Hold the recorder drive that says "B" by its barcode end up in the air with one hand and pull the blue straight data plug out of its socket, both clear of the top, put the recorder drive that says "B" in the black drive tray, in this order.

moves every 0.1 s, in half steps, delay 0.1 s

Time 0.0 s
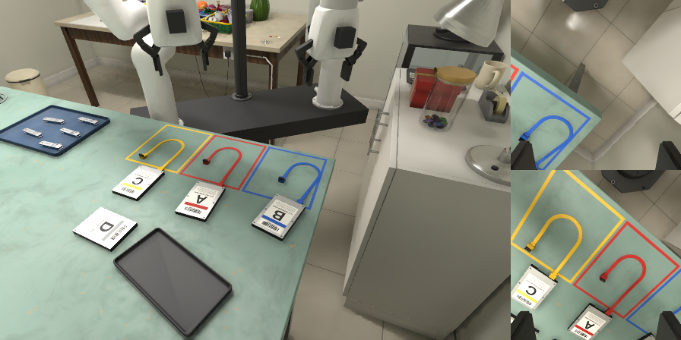C539 R461563414500600500596500529089e383512485 L544573421500600500596500529089e573504523

hold
R505502493500510500500 L500500500500490500500
R510504484500526500500 L500500500500472500497
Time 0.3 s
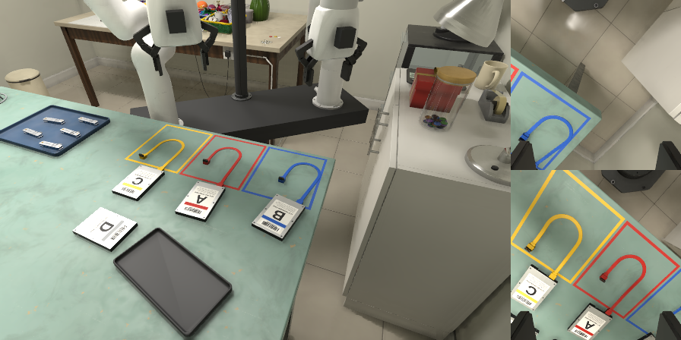C539 R461563414500600500596500529089e383512485 L544573421500600500596500529089e573504523

R520506473500546500500 L500500500500448500500
R526508461500564500500 L500500500500426500500
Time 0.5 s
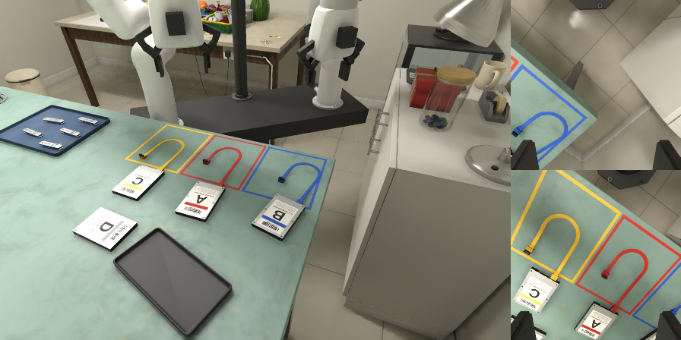C539 R463564411500600500599500516089e385511485 L544573421500600500590500543086e573504523

R534512456500576500500 L500500498500414500500
R533514452500582500500 L500500498500408500495
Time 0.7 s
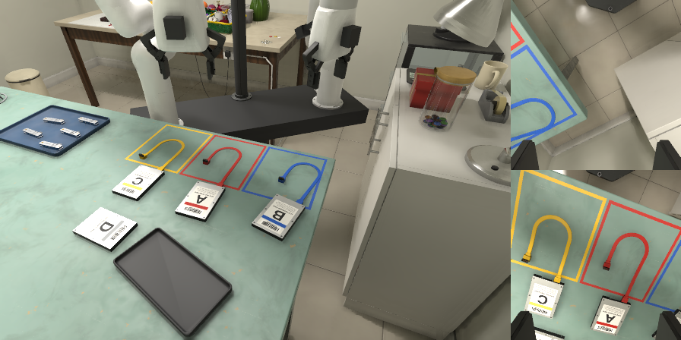C539 R465565408500600500600500497089e392508484 L544573421500600500578500562086e573504523

R535514450500582500500 L498502498500404500500
R535516450498582500500 L500502498500402500500
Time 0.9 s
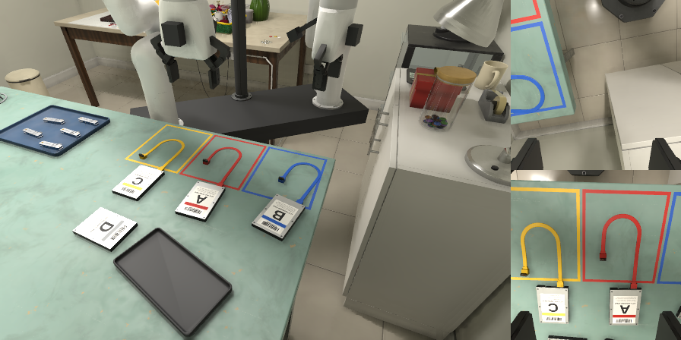C539 R470566401499600501591501459089e400505483 L544573421500600500545500589081e573504523

R535518450498582498500 L501502496500404500500
R535520452500582498500 L499500494500404500496
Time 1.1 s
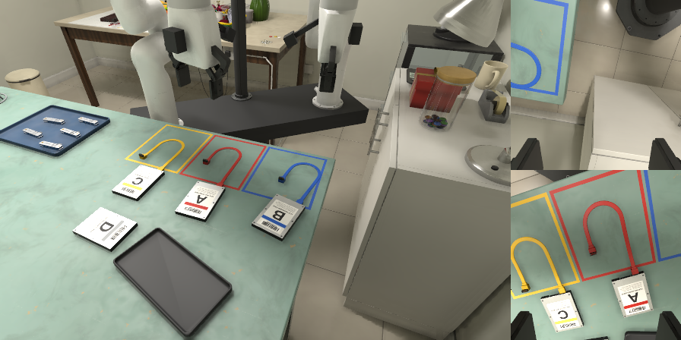C539 R473568396499600500574501432089e408504482 L544573420500600500509500600081e573504523

R533520452500582500500 L499500492500404500500
R535522452498584500500 L497502492500404500500
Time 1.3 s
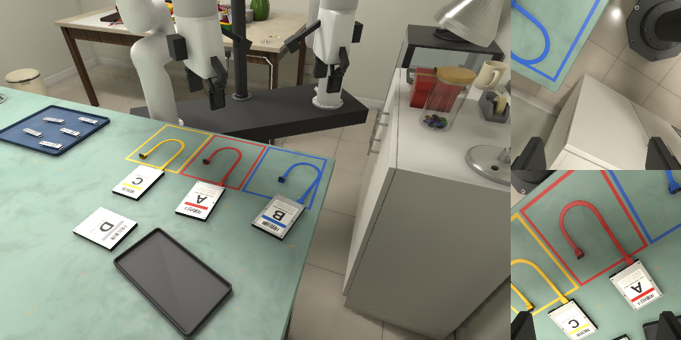C539 R476570392500600501556500417089e415503479 L544573420500600500482500598077e573504522

R535524452498582500500 L497502492500406500497
R535526452500582498500 L496502490500406500495
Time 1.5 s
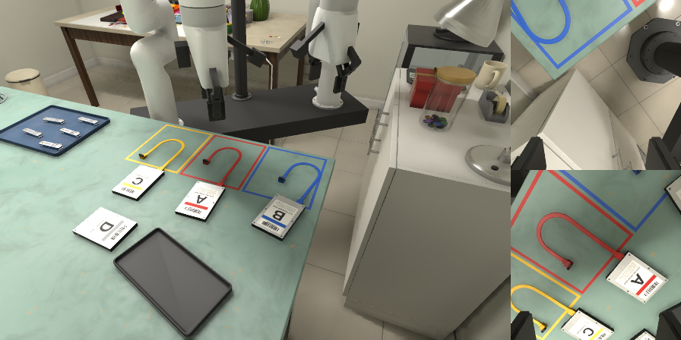C539 R480572387499600500527500404089e423504476 L544573419500600500448500585077e573504521

R535528450500582498500 L498502486500404500500
R533526450498582500500 L496504485500404500500
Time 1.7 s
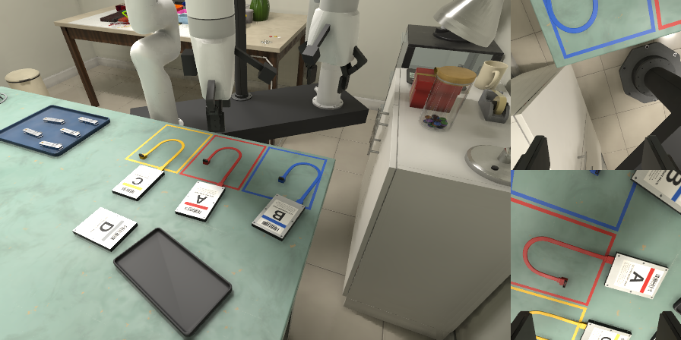C539 R485576380500600501488501401089e430505473 L543573417500600500416500554072e573504520

R535528450498584500500e568526471 L495504483500402500500
R535530452500582500500e568530471 L495504481500404500495
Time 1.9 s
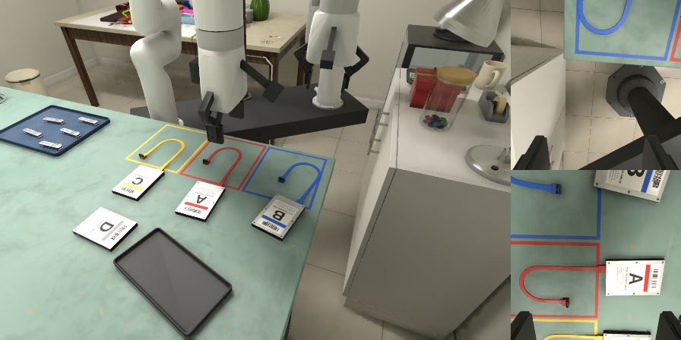C539 R488578376500600500465500406089e437507469 L543574416500600500404500529072e572505518

R535532452500582498500e564534468 L494504477500406498500
R535534450498582500500 L494506475500404498500
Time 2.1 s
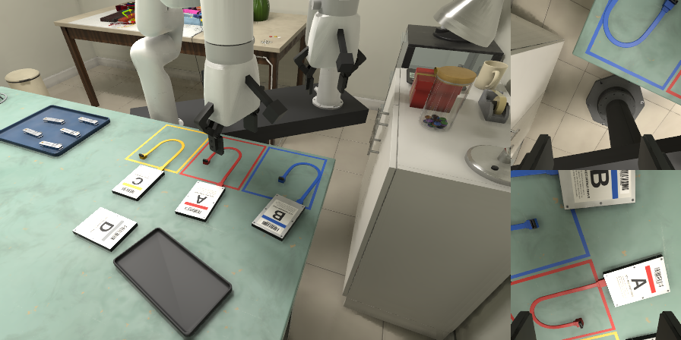C539 R491581371500600501438500422089e445511466 L542574414500600500400500492067e572505516

R535536450498582500500 L492506473498402500500
R537536452500582500500 L493508469498402500496
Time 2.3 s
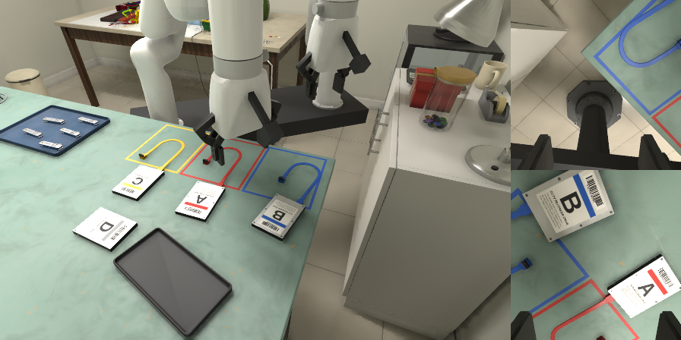C539 R496586364499600500412500452089e452515462 L541575411500600500414500449067e571506513

R531538451500584498500 L490508465500404500500
R533540450498584498500 L488510461500406500500
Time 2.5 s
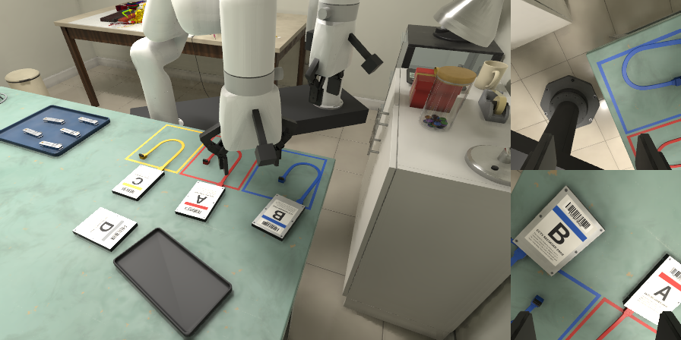C539 R499589360499600501404500473089e457521457 L541575408500600500431500428063e571507511

R535542452498582500500 L492508461500406500500
R535538454500576500500 L492508461500410500497
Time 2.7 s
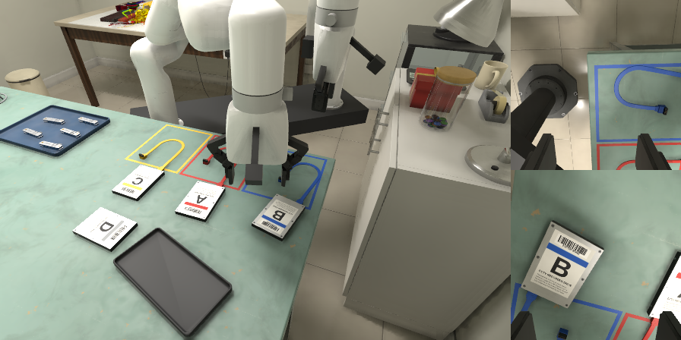C539 R502593354500600500400500506089e461526453 L540577404500600500461500408063e569509506

R524532462500562498500 L489508467500428500500
R516524473500546498500 L492506475500450500500
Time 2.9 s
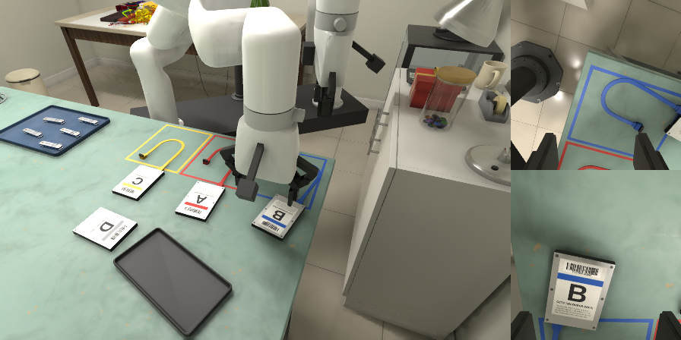C539 R507598348500600500408499540089e464534447 L538578398500600500502500400060e568511502

R512512486500526500500 L496502486498470500500
R507504493500510500500
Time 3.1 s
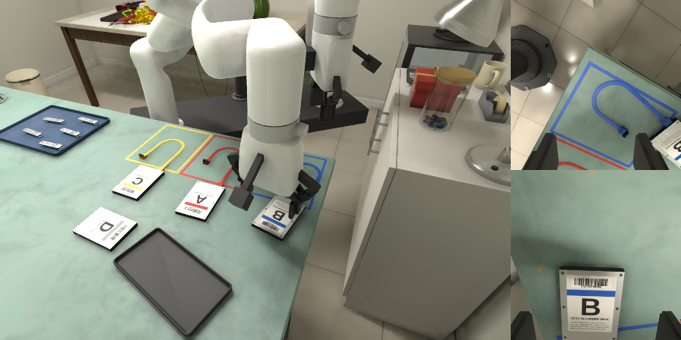C539 R508600346500600501414500551089e465538443 L538578397500600500515500401060e567513499

hold
hold
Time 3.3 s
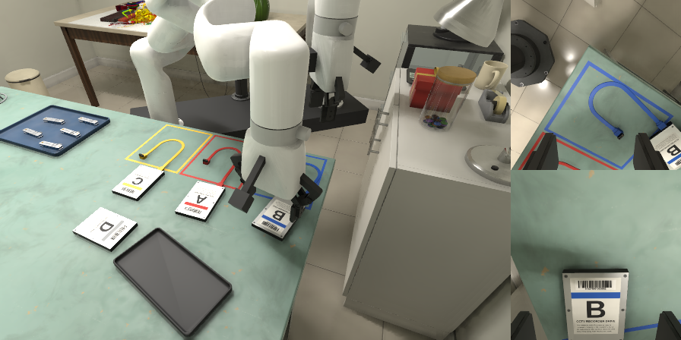C539 R509601345500600501417499555089e465540442 L538578396500600500521500402060e566513499

L500498500
R500500502
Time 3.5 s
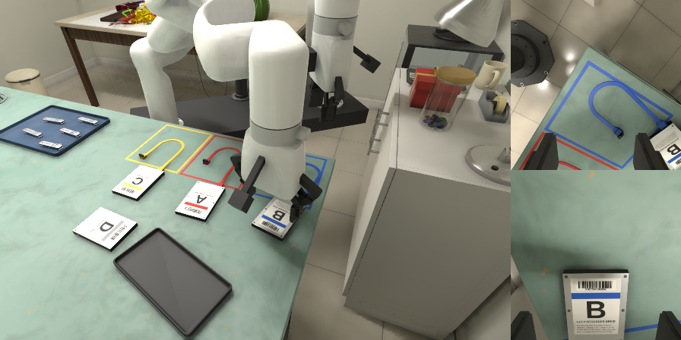C539 R509601345500600501417500555089e465540442 L538578396500600500520500402060e566513499

R500504500498500500497
R500522500
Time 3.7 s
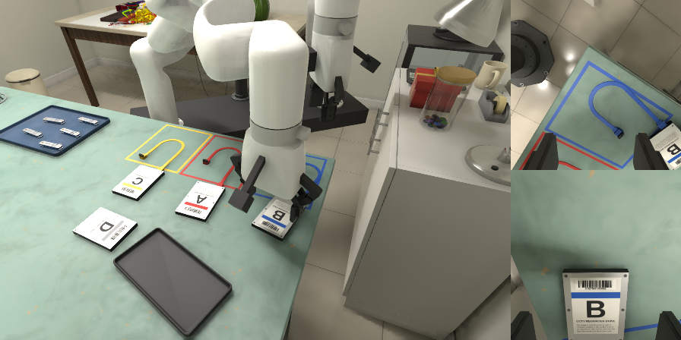C539 R509601345500600500416500555089e465540442 L538578396500600500520500402060e567513499

R500540500500500500495
R500552500e515514504
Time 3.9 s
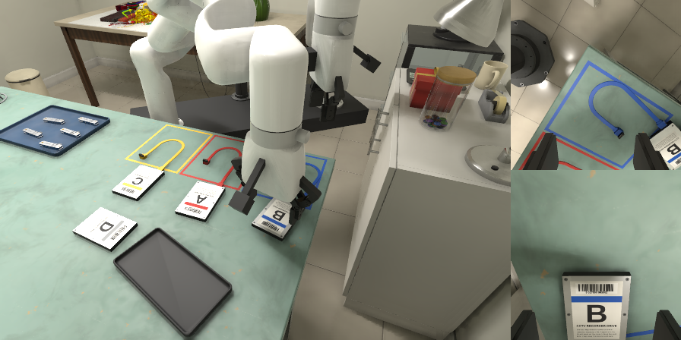C539 R509604345500600500417500555084e466539443 L538578396500600500520500402060e567513499

R502550500
R502540500 L500500500
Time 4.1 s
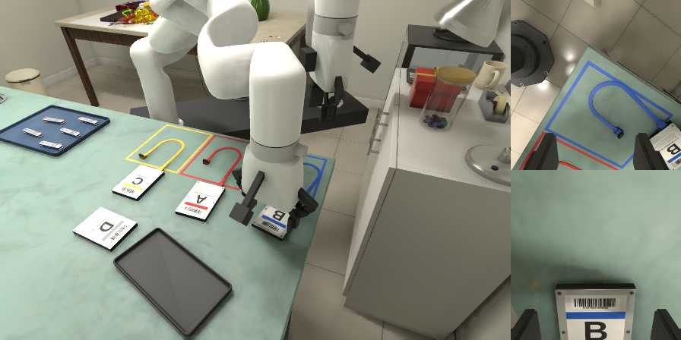C539 R509609345500600500416500555083e467541443 L538578396500600500520500402060e567513499

R498528498500500500460
R500512498500500500460
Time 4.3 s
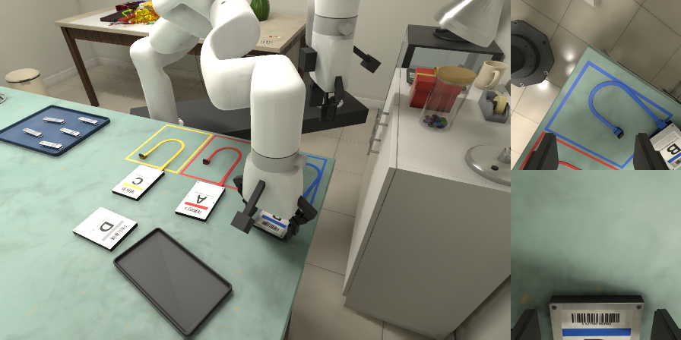C539 R509613345500600500416500555081e468542443 L538578396500600500520500402060e567513499

R500506502500500500460
R498504502500500500490
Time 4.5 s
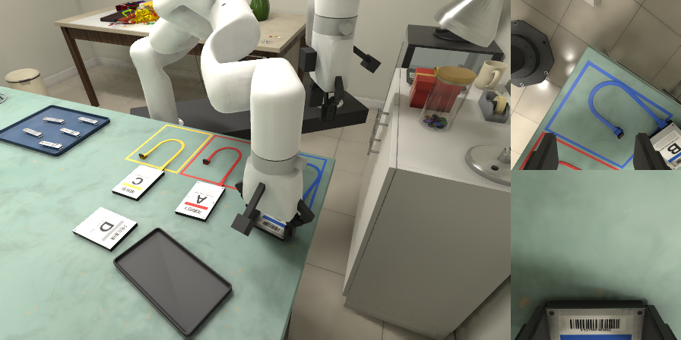C539 R509614345500600500416500555070e468543443 L538578396500600500520500402060e567513499

R498500502500500500490 L499500496500496500496
R500484500500500500490 L498504484497484505500
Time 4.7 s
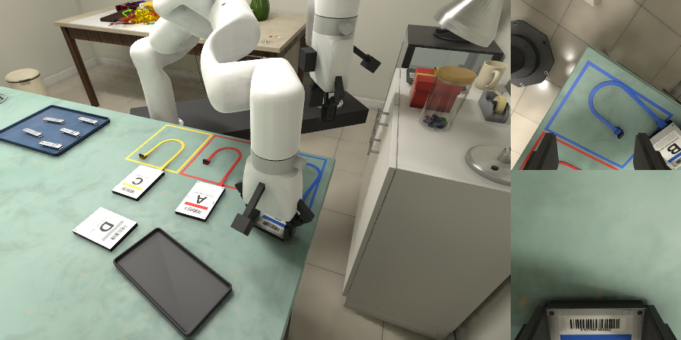C539 R509614345500600500416500555069e468542443 L538578396500600500521500402060e567513499

R500464500 L495508470494468511489
R502438498 L497510454489450518500
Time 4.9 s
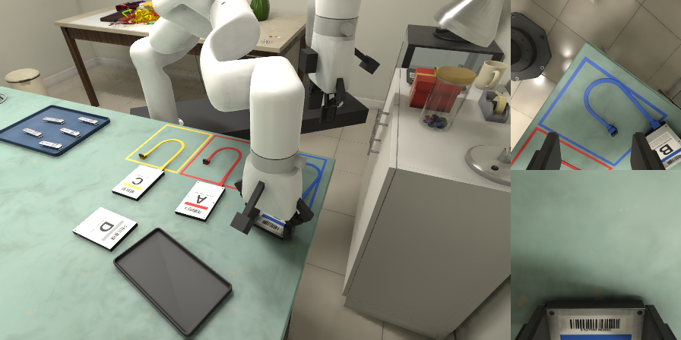C539 R509614345500600500416500555069e468542443 L537578394499600499525499403056e566513498

R500432498 L495512442485440521493
R498446500 L493516440485440521500
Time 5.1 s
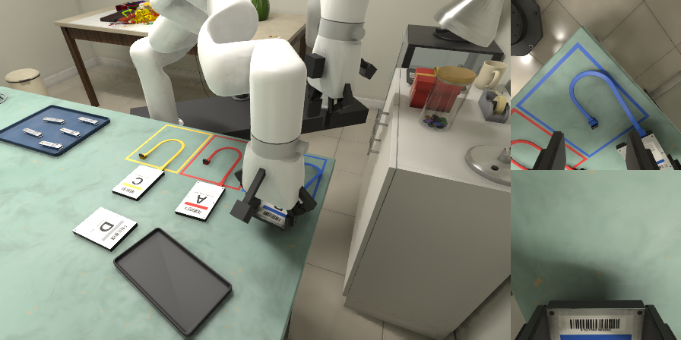C539 R509605345500600499416500555069e467540443 L537580388491599492548497412047e567514497

R500462500 L489522441487446520500
R502480500 L483530442488454516500
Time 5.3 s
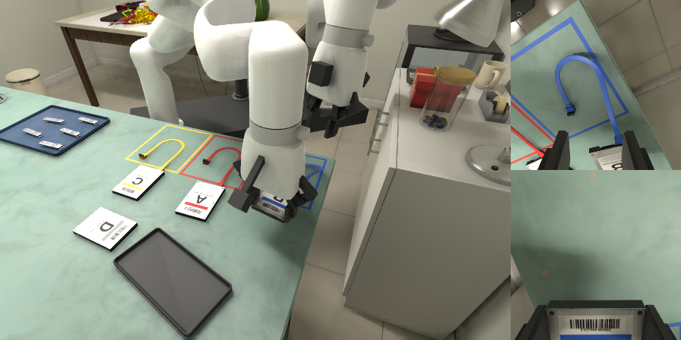C539 R509601345500600500416500555069e466539443 L536581383488598487562497422042e566515496

R500494500 L479540447490462512500
R498502500 L475538459491474509500
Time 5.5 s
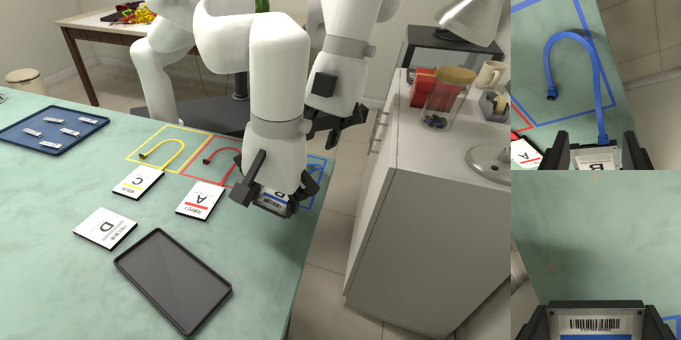C539 R509598345500600500416500555069e465539442 L534585375484597479578499437042e565517493

L482530473493484507497
L490516485496494503500
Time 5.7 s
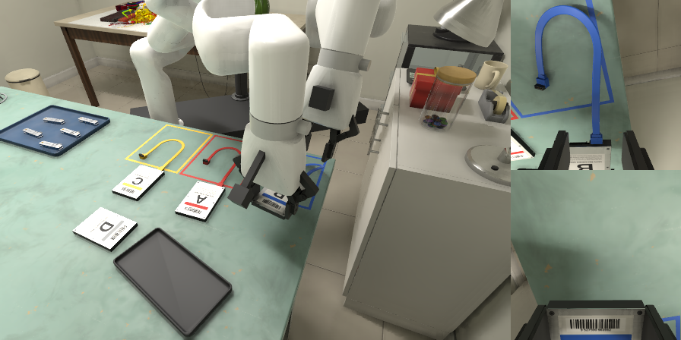C539 R509598345500600500416500555069e465539442 L531589371483595475583500444042e564519490

hold
hold
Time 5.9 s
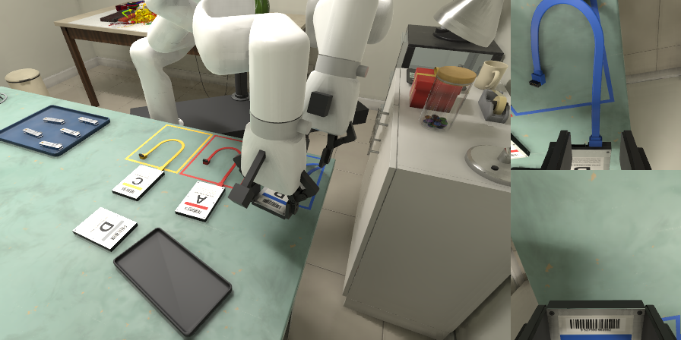C539 R509598345500600500416500555069e465539442 L531591370483595475584500445039e563520489

hold
hold
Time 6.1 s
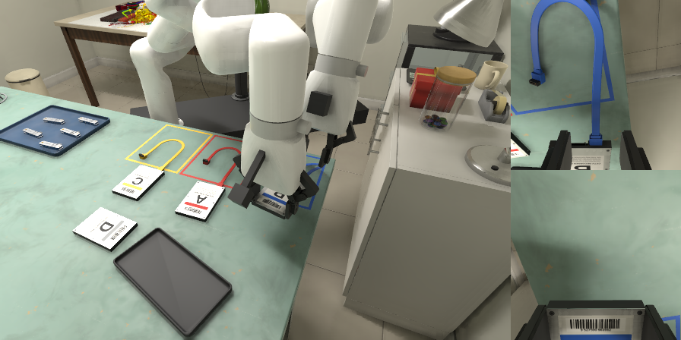C539 R509598345500600500416500555069e465539442 L531591370483595474584500445039e563520489

hold
L500502500500500500497
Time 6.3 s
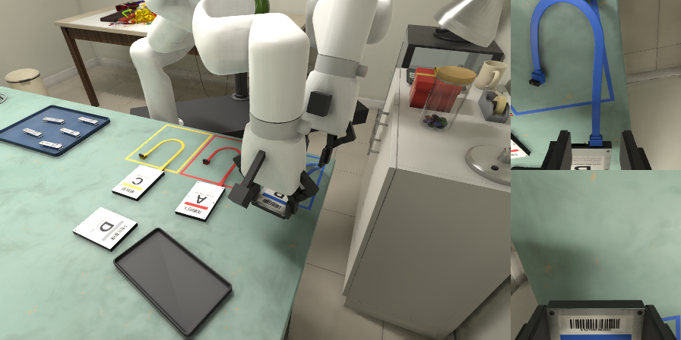C539 R509598345500600500416500555069e465539442 L531591370483595474584500445039e563520489

L497512492
L492526485500500500494
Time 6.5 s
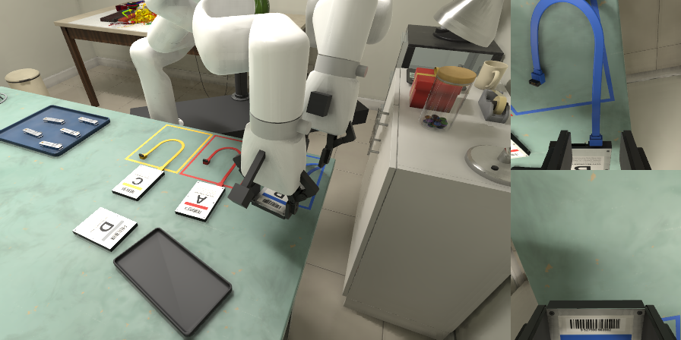C539 R509598345500600500416500555069e465539442 L531591370483595474584500445037e563520489

L487536482
L487532482500500500497
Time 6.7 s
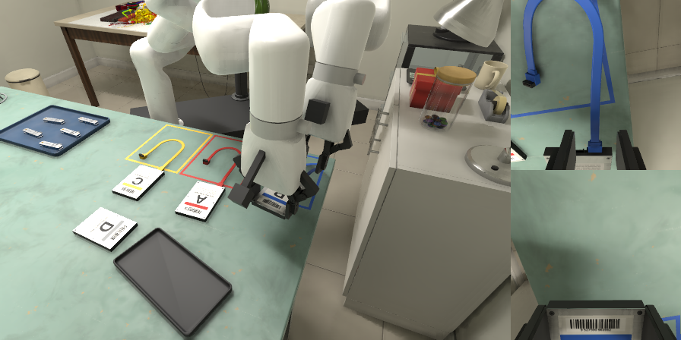C539 R509598345500600500416500555069e465539442 L530593369483595474584500445033e563521487

L488524486
L492518489
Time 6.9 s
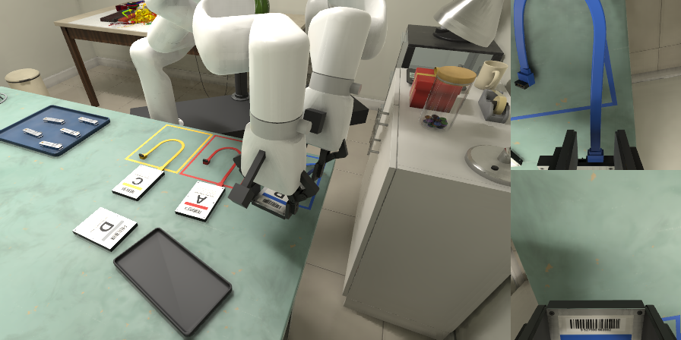C539 R509598345500600500416500555069e465539442 L528597367483595475584500445030e562524485

hold
L500502498
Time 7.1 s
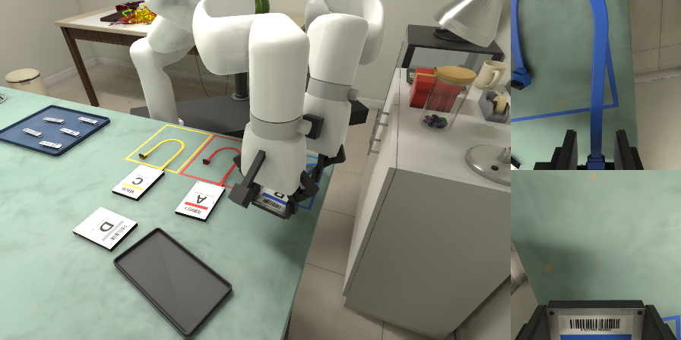C539 R509598345500600500416500555069e465539442 L527599365483595475584500445030e561525483

L500500500
L500500500500500500470
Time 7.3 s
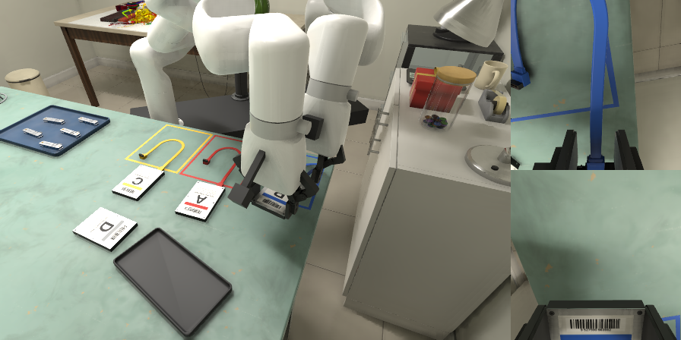C539 R509598345500600500416500555069e465539442 L527599365483595474584500445030e561526483

hold
hold
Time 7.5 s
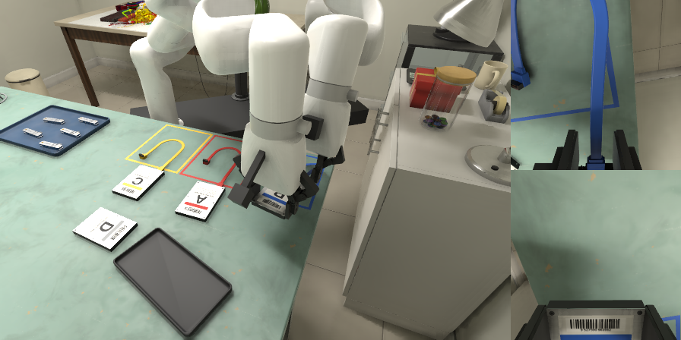C539 R509598345500600500416500555069e465539442 L527599365483595475584500445022e561526483

hold
hold
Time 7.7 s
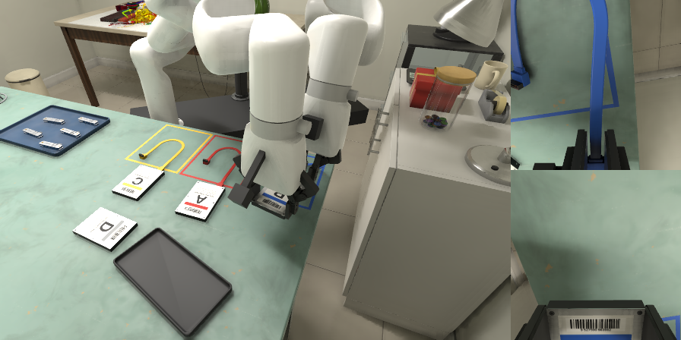C539 R509598345500600500416500555069e465539442 L527599365483595475584500445013e561526483

hold
L500500502
L505500507
L508500513
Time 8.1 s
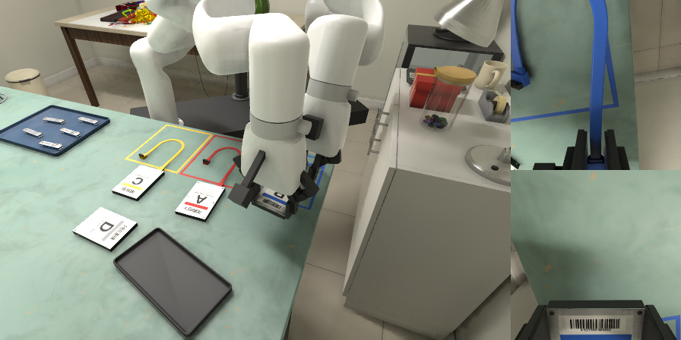C539 R509598345500600500416500555069e465539442 L527599365483595475584500445013e561525483

L511500517
L513502520
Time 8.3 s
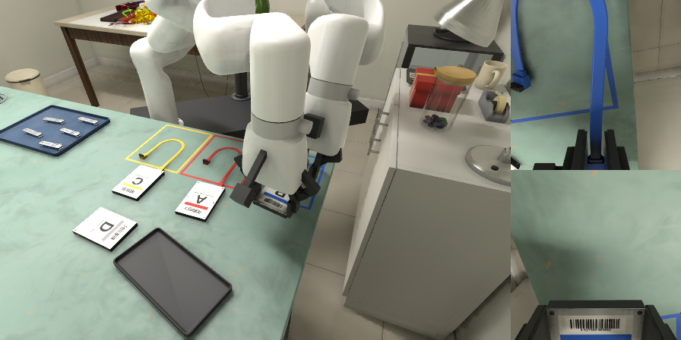C539 R510598346500600501416500554069e465539442 L528599366483595474584500445013e561524484

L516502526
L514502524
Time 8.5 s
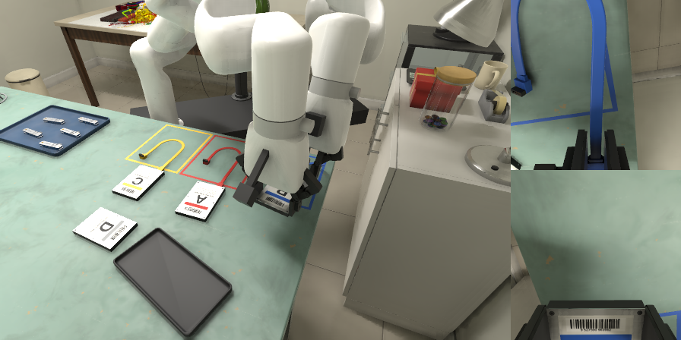C539 R511598347501600501415500553069e465539442 L529599367483595474584500445013e562523486

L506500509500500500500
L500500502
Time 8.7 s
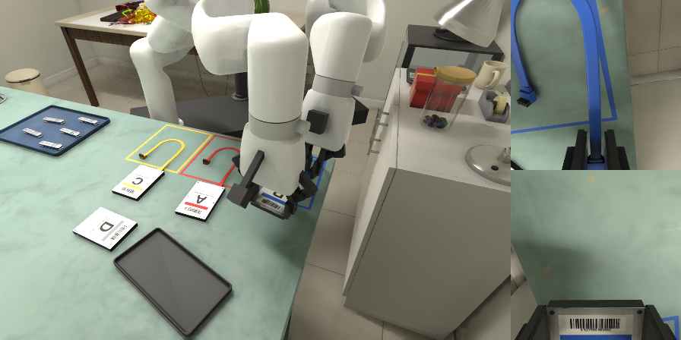C539 R509598345500600500416500555069e465539442 L531600370483595474584500445013e563521488

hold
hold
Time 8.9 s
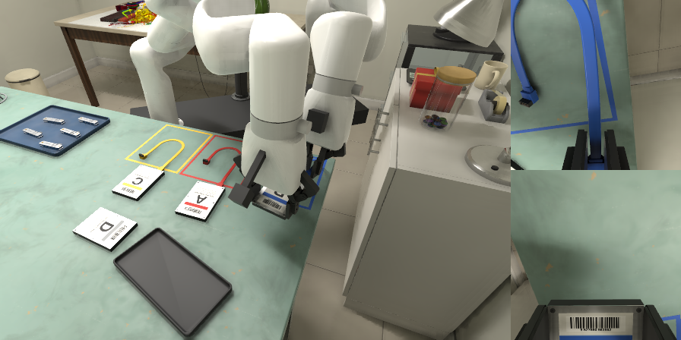C539 R509598345500600500416500555069e465539442 L531599371483595474584500445013e563521488

L502500500
R493500495500492500500 L497510494505500495500
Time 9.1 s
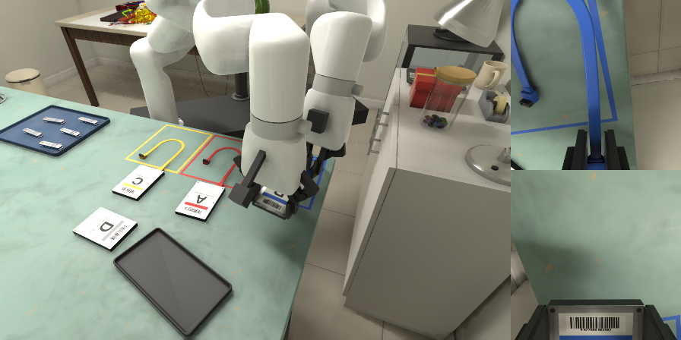C539 R509598345500600500416500555069e465539442 L531600371483595474584500445013e563521488

R481502483498478498500 L492526485514500488500
R465504471496464499500 L485544480522500482500
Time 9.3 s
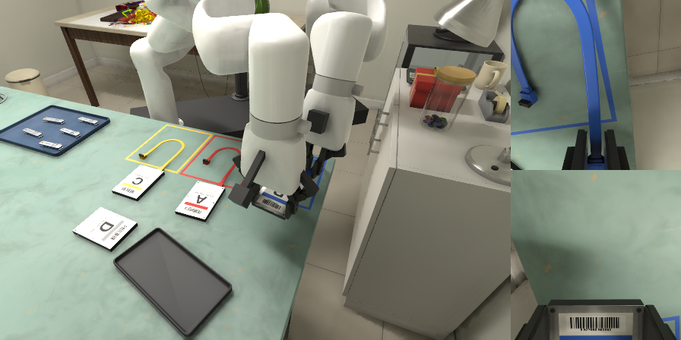C539 R509598345500600500416500554069e465539442 L531600370484595475584500445013e562522487

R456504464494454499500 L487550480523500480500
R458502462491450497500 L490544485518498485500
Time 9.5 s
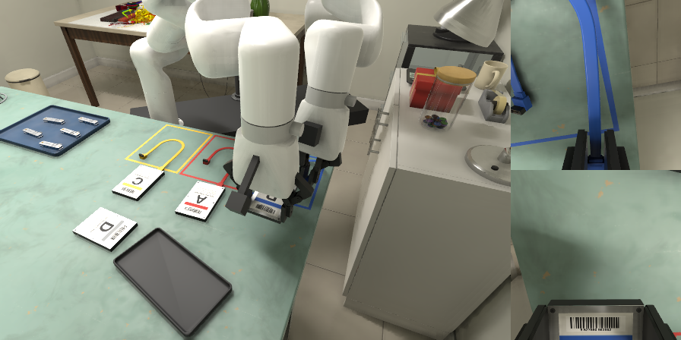C539 R505599342500600498409501541069e464539441 L529605368491598483584499445013e559529481

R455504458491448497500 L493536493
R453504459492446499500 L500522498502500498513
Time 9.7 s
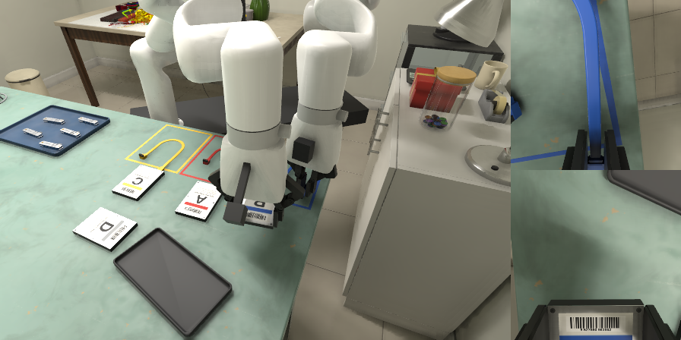C539 R500599338502600496403503523069e462538440 L528610366497600491584498445013e557537475

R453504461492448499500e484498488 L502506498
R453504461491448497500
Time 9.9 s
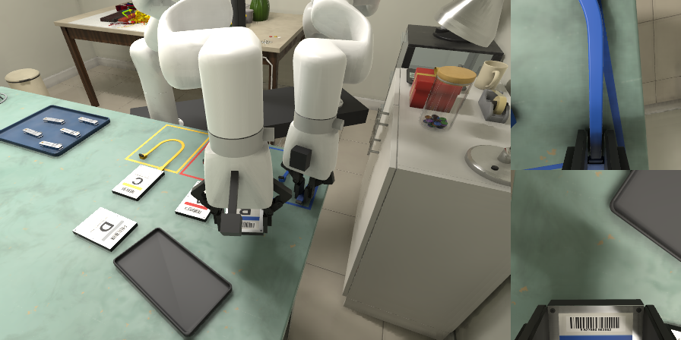C539 R495600333503600493400503502069e459537439 L528612366498600492584497446014e556539474

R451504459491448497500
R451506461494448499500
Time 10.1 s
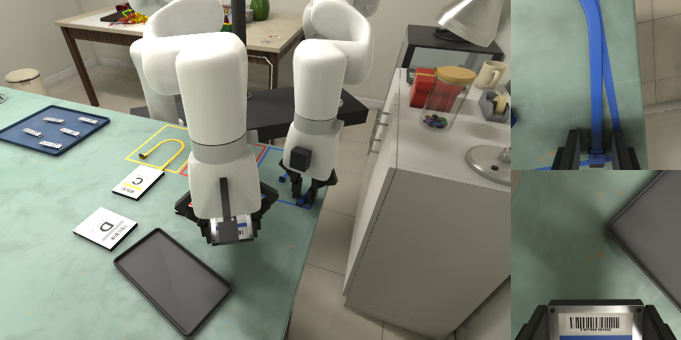C539 R490600329505599491402504482069e458537437 L528613366498600491584497445026e556539474

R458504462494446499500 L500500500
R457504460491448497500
